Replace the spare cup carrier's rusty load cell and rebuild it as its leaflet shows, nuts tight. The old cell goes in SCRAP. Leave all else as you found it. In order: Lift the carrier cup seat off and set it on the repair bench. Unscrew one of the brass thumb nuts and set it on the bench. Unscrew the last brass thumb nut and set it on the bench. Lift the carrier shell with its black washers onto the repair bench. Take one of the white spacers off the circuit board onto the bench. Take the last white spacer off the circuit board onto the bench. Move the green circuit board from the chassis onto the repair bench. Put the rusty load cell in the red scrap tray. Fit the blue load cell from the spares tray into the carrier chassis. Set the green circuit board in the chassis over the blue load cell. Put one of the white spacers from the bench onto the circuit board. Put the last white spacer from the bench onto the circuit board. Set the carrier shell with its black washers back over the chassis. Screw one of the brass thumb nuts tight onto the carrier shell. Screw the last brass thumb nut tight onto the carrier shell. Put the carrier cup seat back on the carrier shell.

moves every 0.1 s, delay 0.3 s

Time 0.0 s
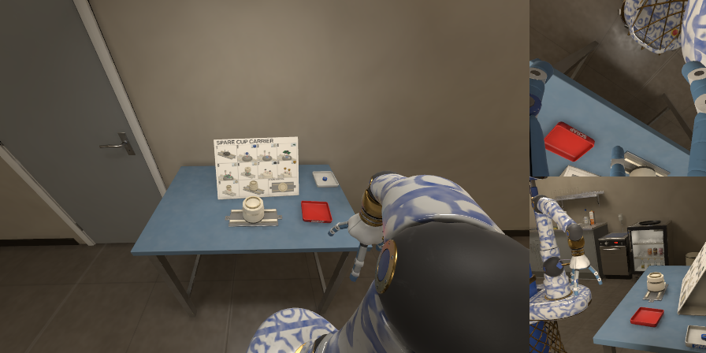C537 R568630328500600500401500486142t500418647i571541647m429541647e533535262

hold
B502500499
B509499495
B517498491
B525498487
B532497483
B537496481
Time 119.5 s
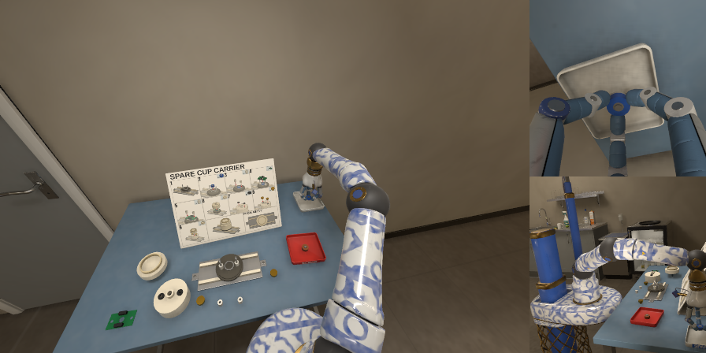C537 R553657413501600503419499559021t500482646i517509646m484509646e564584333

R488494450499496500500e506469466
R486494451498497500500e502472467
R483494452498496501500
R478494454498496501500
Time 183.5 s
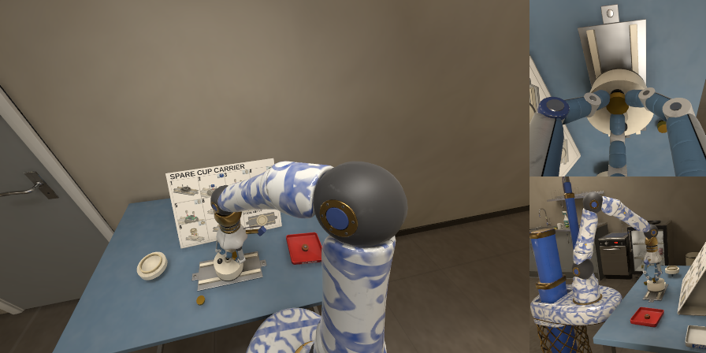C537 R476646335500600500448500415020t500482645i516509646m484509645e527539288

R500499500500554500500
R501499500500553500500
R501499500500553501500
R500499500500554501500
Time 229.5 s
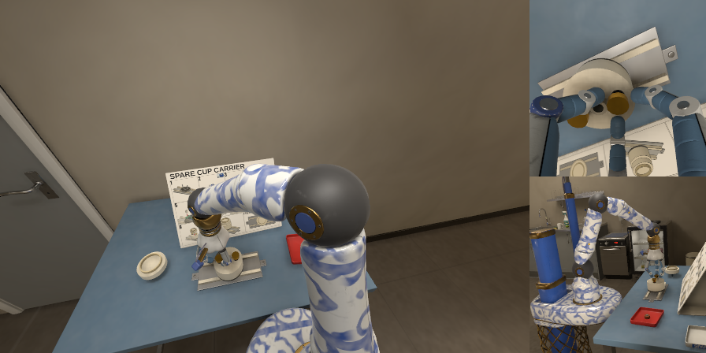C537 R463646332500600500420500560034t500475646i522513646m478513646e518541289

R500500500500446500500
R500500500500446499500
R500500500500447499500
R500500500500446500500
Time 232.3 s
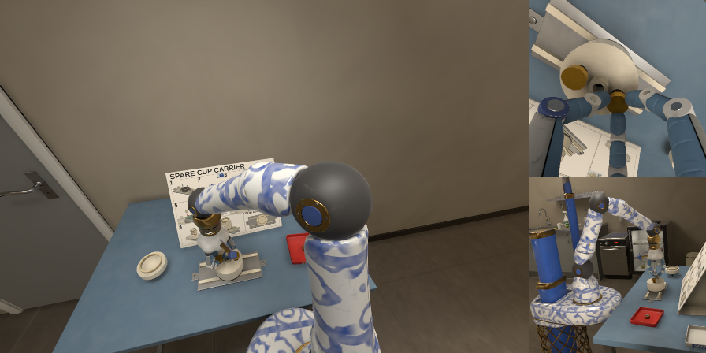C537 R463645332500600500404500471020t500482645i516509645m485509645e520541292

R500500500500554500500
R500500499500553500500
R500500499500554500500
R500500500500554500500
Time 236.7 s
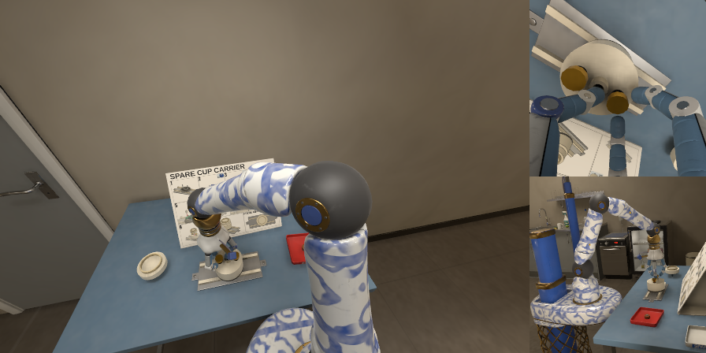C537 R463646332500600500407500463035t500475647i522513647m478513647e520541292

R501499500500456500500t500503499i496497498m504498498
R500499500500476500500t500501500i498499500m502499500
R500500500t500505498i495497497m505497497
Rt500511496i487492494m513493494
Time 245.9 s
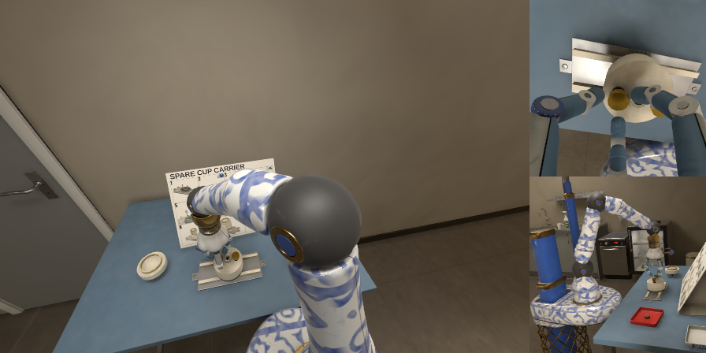C537 R462644332500600500599500486035t500475647i522512647m478514647e513540283

R501500500500456500500
R500504500500473500500
R500508500t500503500i497498500m503498500
R500506500t500509500i495497500m508495500
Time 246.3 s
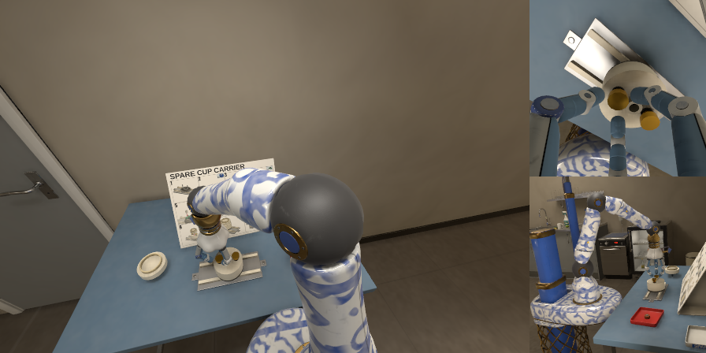C537 R463644332500600500591500542034t500475647i521512647m478513647e514540284

Rt500511500m505497500
Rt500505500i495497500m505497500
Rt500502499i498498499m503498499
R501500501t500512493i483490490m517490490
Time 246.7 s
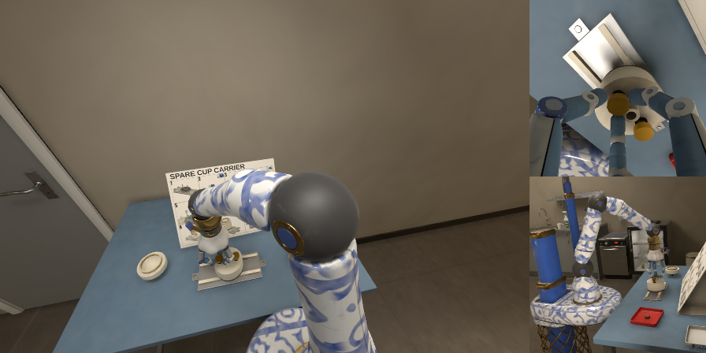C537 R463647332500600500583500556028t500478647i519511647m481511647e513541285

Rt500524486i471483479m529483479
Rt500530480i465480471m536480470
Rt500530480i465480471m535480470
Rm535480470
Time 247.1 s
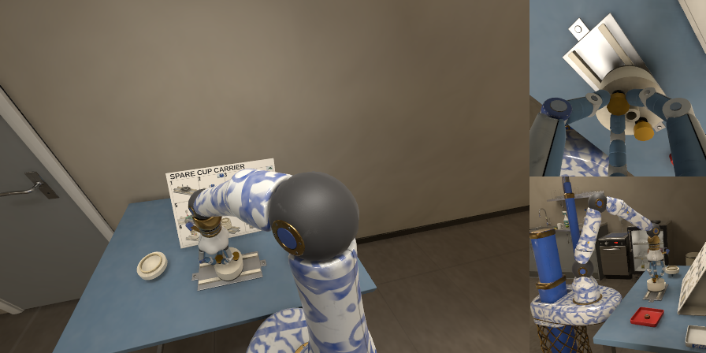C537 R463647332500600500583500555020t500482647i516509646m485509647e513540285

Rt500529481
R500499501500501500500
R500499501500508500500
R501498501500515500500
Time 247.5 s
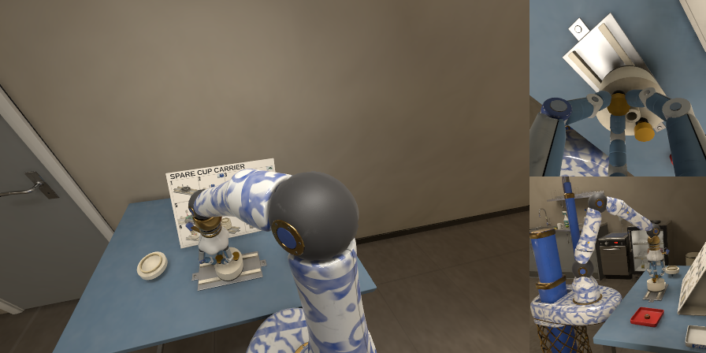C537 R463647332500600500583500555018t500483646i516509646m486508646e513541285

R501498501500518500500
R500499501500518500500i463482471m533478471
R500499501500519500500
R500498501500519500500i461485470m531475471
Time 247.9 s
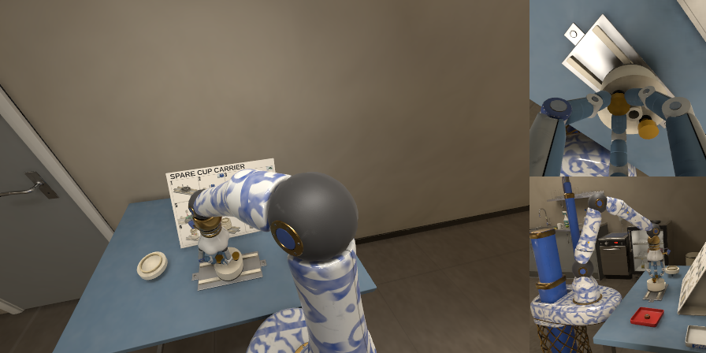C537 R463647332500600499590500543019t500483646i517507646m487510646e513541285

R501498501500519500500
R501499502500518500500i459488470m528472471
R501498502501518500500
R501498501500517500500i459492471m527469471
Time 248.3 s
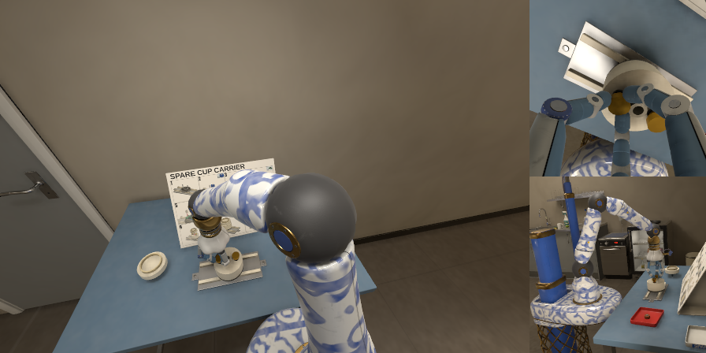C537 R463647332500600499598500520019t500484646i519504646m490513646e513541284

R501498500500512500500
R501498500500507499500i459494472m525466471
R501498500500506499500
R501498500500506500500t501529481i459496472m524464470
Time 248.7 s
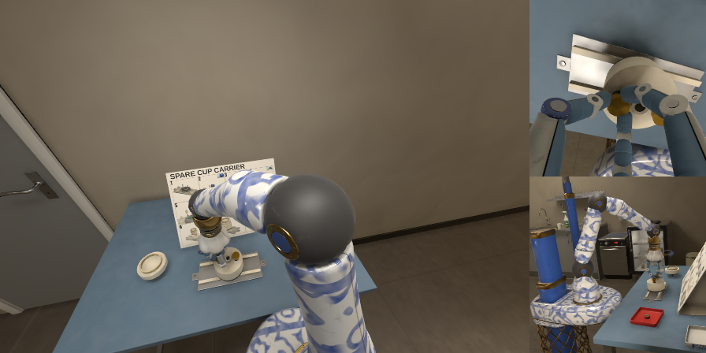C537 R463647332500600499600500492019t500484646i518502645m491515645e512541284

R501498499500505500500
R501498498500506500500t501530481i461498474m524462469
R501498498500508500500t501529481i461499474m524461469
R501498498500510500500t501529481i460500474m524460468
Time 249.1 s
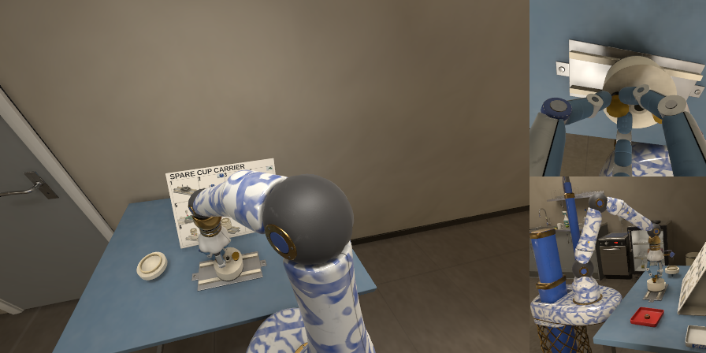C537 R463647333500600499599500484018t500484646i516501645m490515646e512541284

R501498498500509500500t502530481i460501474m523460468
R501498498500506500500t502530480i460502474m523459467
R500499499500498500500t502530480i460503474m522458467
Rt502529481i460504475m522457467
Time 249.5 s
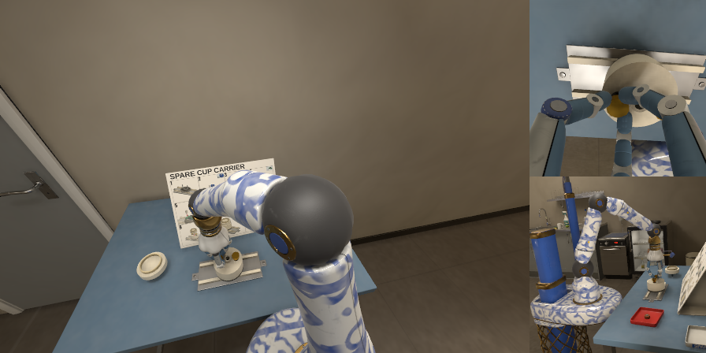C537 R463647332500600499596500473018t500484646i516501645m490516646e512541284

R501499499t502530481i460505475
Rt502529481
Rt502529481i459506475
R500499499500499500500t501519490i471500484m521469478
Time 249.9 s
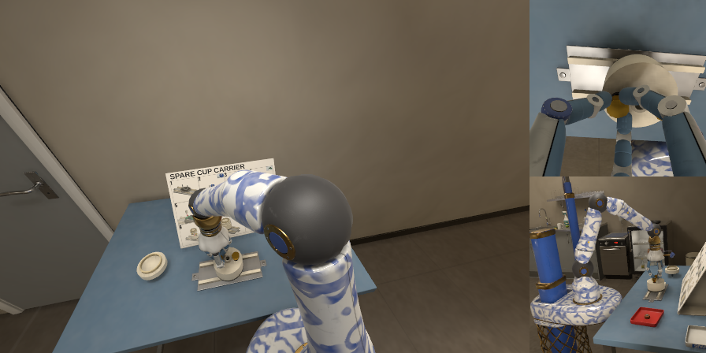C537 R462647333500600499597500475018t500484645i515502645m489516646e511541284

R500499499501495500500t500503499i495501499m503494499
R500499499501493499500t500499500i501500500m500501500
Rt500499500i501501500m499500500
R500500499500499500500t500499499i501502499m498500499
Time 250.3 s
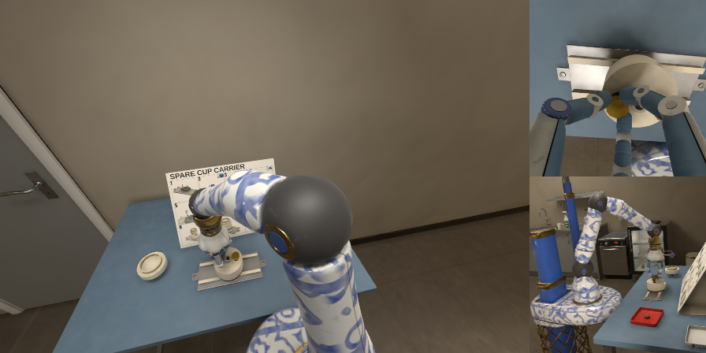C537 R462647333500600499597500477018t500484646i516502645m489516646e511541284

Rt500498499i501502499m498500499
Rt500494500i504506500m492500500
Rt500493500i505508501m492498500
Rt500496501i503509502m493497501
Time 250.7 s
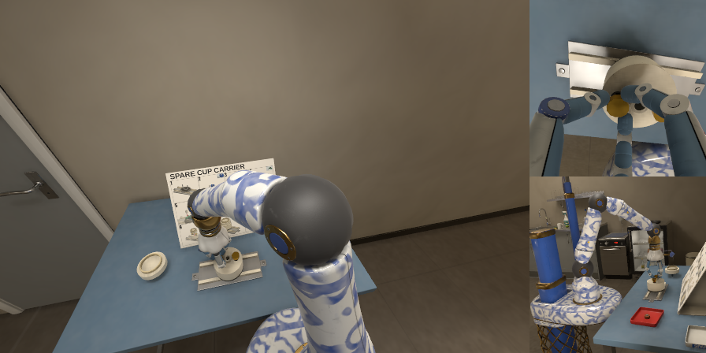C537 R462647333501600500598499482024t500481646i519502645m487517646e511541284

R501497500t500496500i503507501m494498500
R501490500t500492501i507507501m491502501
R496484500500498500500t500487500i511507500m487505500
R487482500500491500500t500483500i514509500m485508500
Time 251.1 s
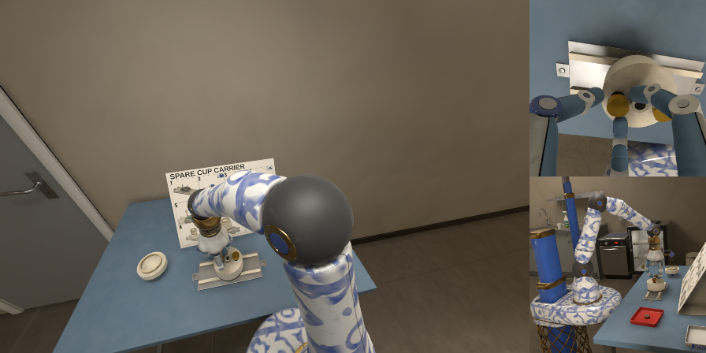C537 R462647333501600500598499482035t500475646i522511646m479515646e512541284

R476487500500485500500t500482500i516509500m484509500
R464497500500481500500t500482500i516510500m484509500
R455505501500479500500t500483500i516509500m484509500
R450508501500478500500
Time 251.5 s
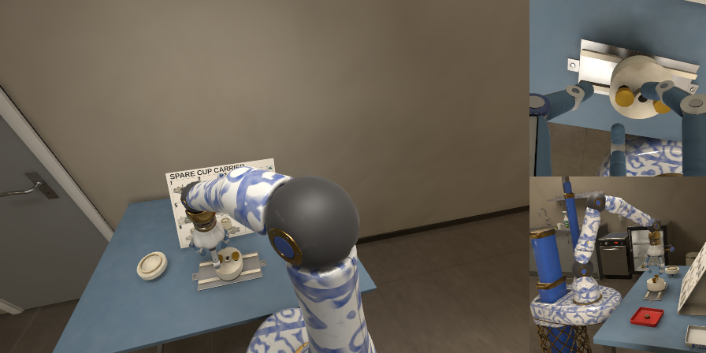C537 R458640333500600500600500492064t500459646i534520647m466520647e512540283

R449509500500477501500
R450509500500476501500
R450509500500476501500
R452510501500478501500
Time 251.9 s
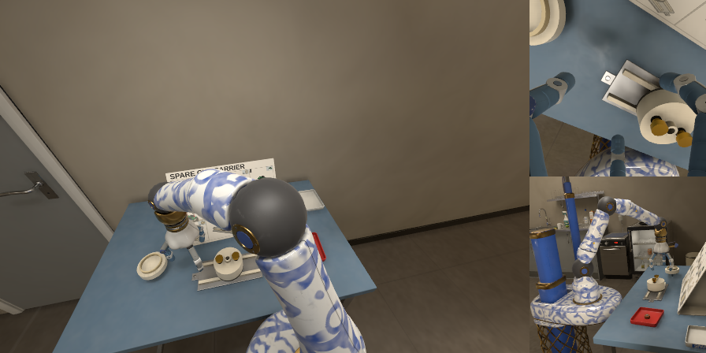C537 R438642333501600500597499525103t500440647i551529647m449530647e501546289

R457509500500480501500
R464507500501483501500
R471506500501486501500
R477505501500489501500
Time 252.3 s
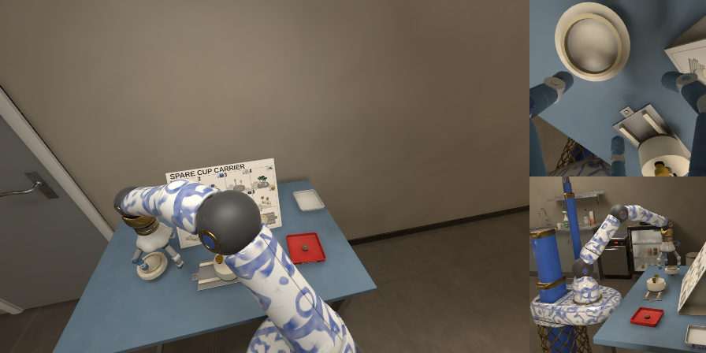C537 R417646333502600499583499556105t500439647i552530647m448530647e487557296

R484503500500493501500
hold
R499500500
R500500501500500501500
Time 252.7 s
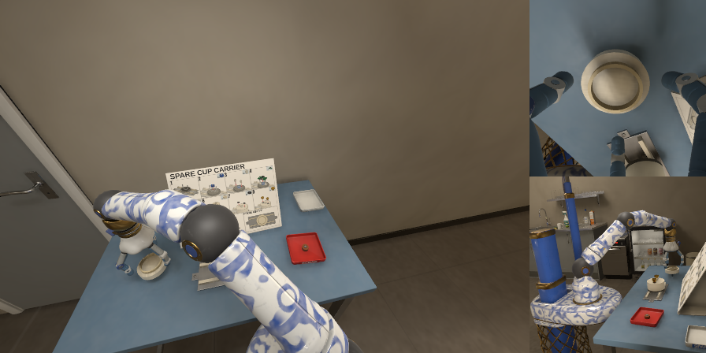C537 R406649333502600500570499571105t500439647i552530647m448530647e477568299

hold
hold
R500508500
R499517500t500505500i498499500m502499500
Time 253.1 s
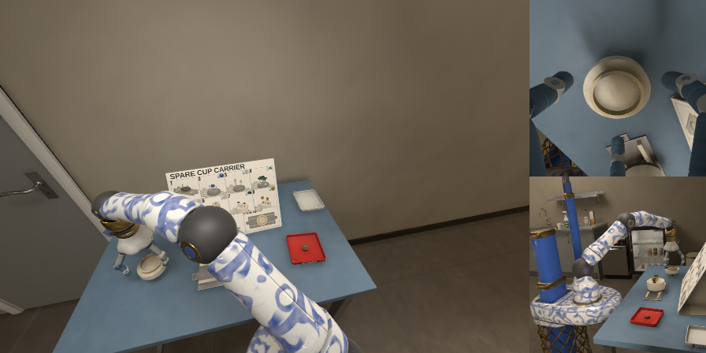C537 R404649333501600500569500573105t500439647i552530647m448530647e476569299

R499519500t500510500i493496500m507496500
R500517500t500513500i490494500m510494500
R501510500t500509500i490494500m510494500
Ri490495500m510494500
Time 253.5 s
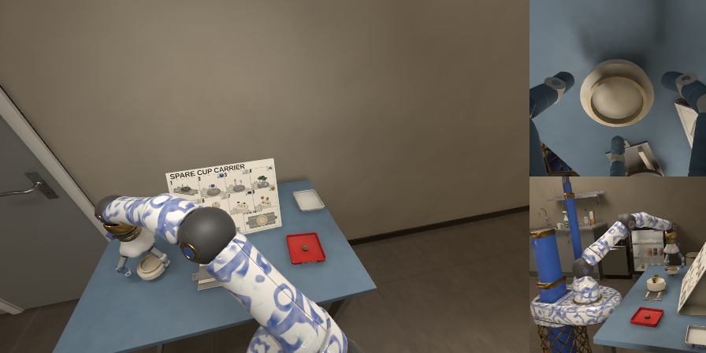C537 R403654333501600500569500573102t500442647i552530647m448530647e475571300

R500500500t500493500i498499500m502499500
Rt500498500i493497499m507496499
Rt500505499i488494498m512494498
Rt500508500i485492498m515492498
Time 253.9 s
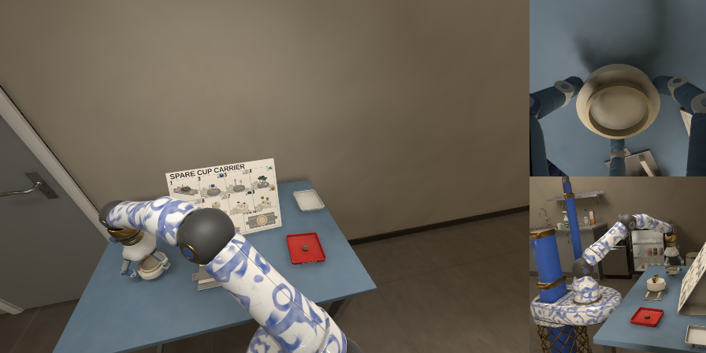C537 R404658333501600500569500573085t500450647i544525647m456525647e475572300

hold
Rt500506500
Ri486494498
hold
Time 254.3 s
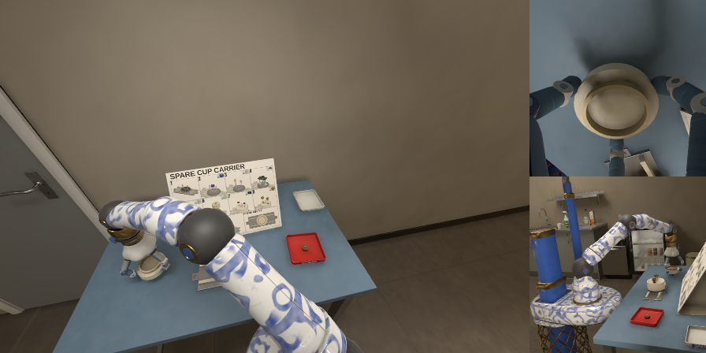C537 R403658333501600500569500573083t500449647i543523646m457523646e475572300

hold
R500497500
R501494500
R506486500
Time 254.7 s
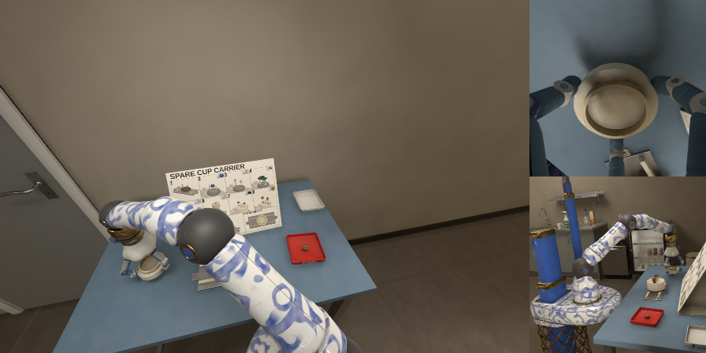C537 R403658333500600500569500573083t500448647i543523646m457523646e475572300

R512478500
R524476500
R536479500
R543480501
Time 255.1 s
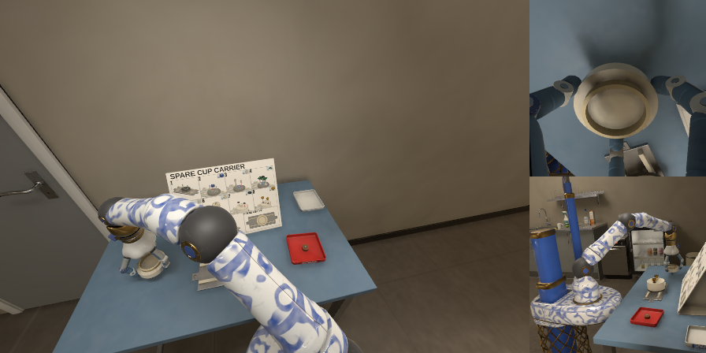C537 R405653333500600500569500573083t500448647i543523646m457523646e476570300

R545479501500500499500
R546479501
R547479501
R547480501i485495498m515495498
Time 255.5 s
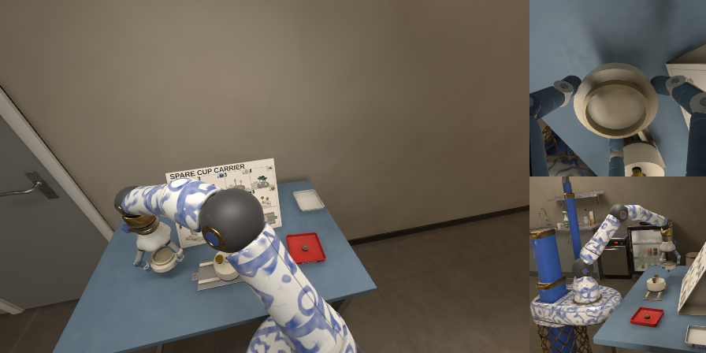C537 R421644333500600500569500573083t500448647i543523646m457523646e488557297

R548483501
R549487501499500498500
R549491501
R547494501
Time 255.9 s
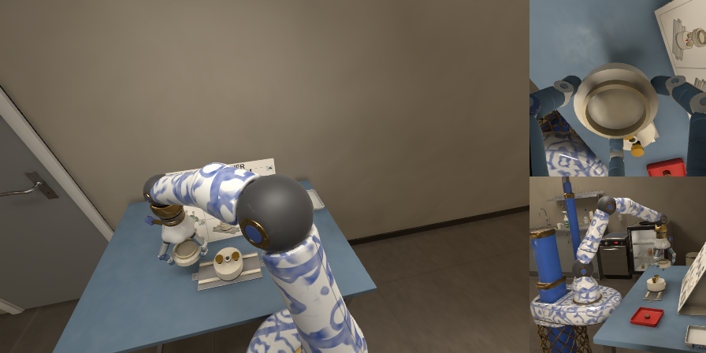C537 R442635333500600500569500573083t500448647i543523646m457523646e503546290

R542497501
R530505501
R517513500
R507512500
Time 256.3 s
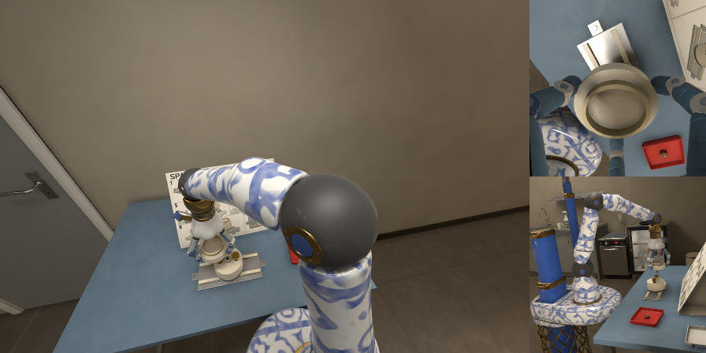C537 R463632334500600500569500573083t500448647i543523646m457523646e516539282

R502507500
hold
hold
hold
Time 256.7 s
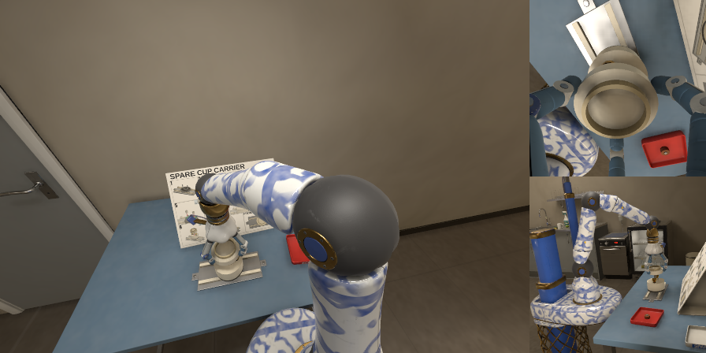C537 R469636334501600499569500573083t500448647i542523646m457523646e519538280

R500500501
hold
R500501501501500499500
R500503500
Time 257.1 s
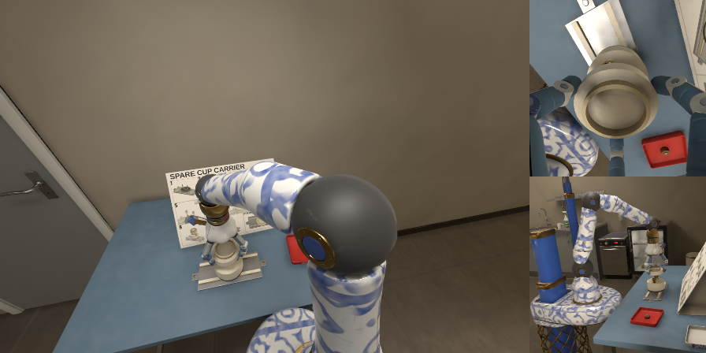C537 R469636334501600499569500573083t500448647i542523646m457523646e519538280

R500505500500500500500i485496498
R500505500
R500505500
R500505500
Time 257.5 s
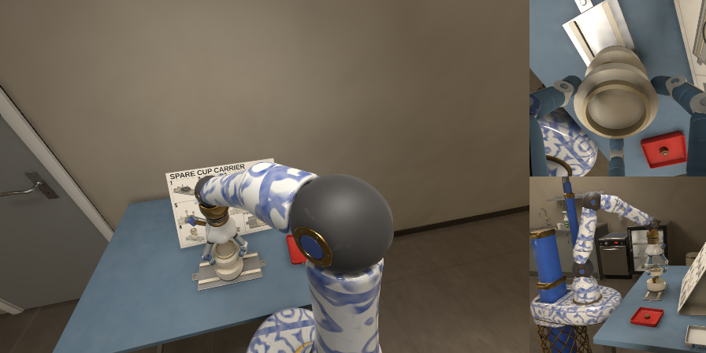C537 R469638334502600500569498573083t500448647i542523646m457523646e519538281

R501505500
R501505500
R500505500
R500505500
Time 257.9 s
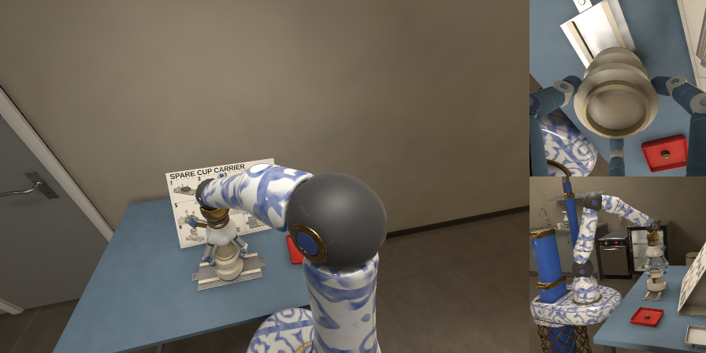C537 R469640334502600500569499573083t500449647i542523646m457523646e518539282

R500505500
R500505500
R500505500
R500505500
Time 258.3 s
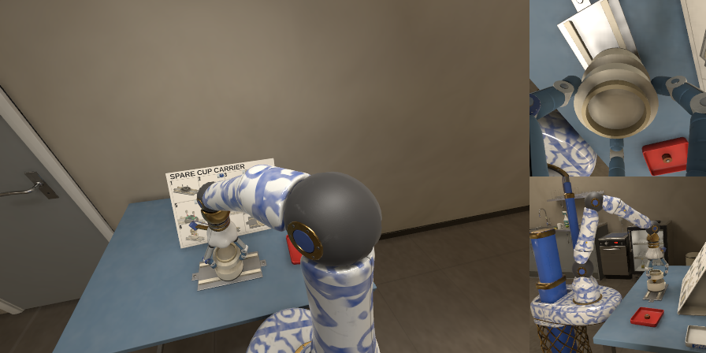C537 R469643334502600500569499573083t500449647i542523646m457523646e517539283

R500505500
R500505500
R500504499
hold
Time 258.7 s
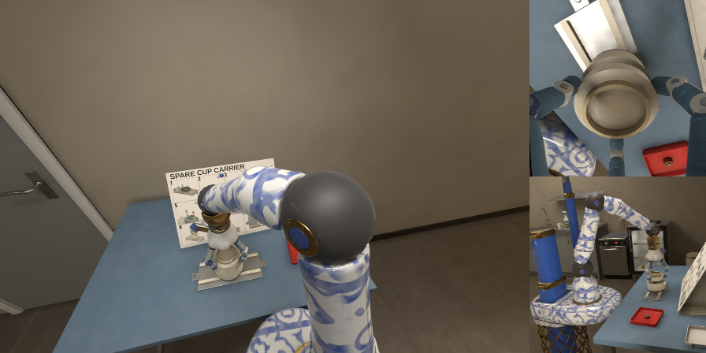C537 R469645334502600500569499573083t500449647i542523646m457523646e517539284

hold
hold
R500500500
hold
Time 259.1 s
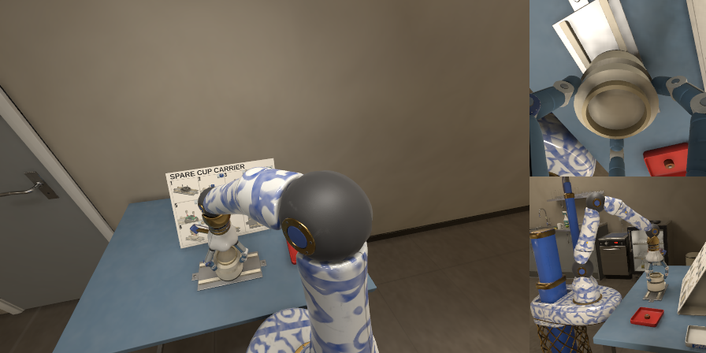C537 R469646334502600500569499573083t500449647i542524646m457523646e516540284

R500500500
Rm515495498
hold
hold
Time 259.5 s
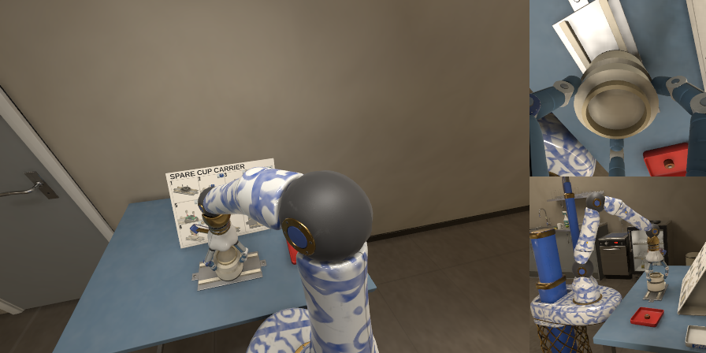C537 R469646334502600500569499573083t500449647i542524646m457523646e516540284

hold
hold
Rt500504500i489497499m511497499
R501501500t500501500i497499500m503499500
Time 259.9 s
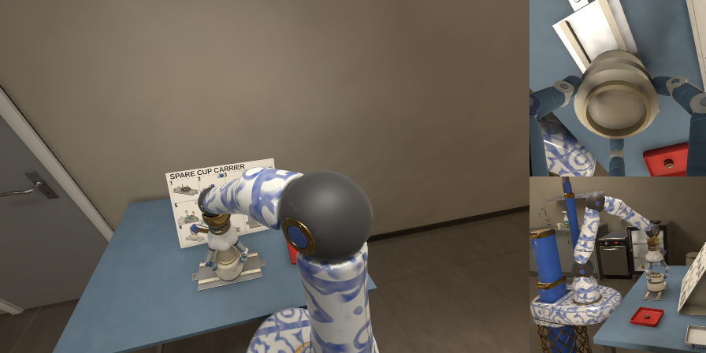C537 R469646334502600500569499573083t500449647i542523646m457523646e516540284

Rt500499500i501500500m499500500
Rt500498500i501501500m499501500
Rt500498500i501501500m498501500
Rt500497500i502501500m498501500
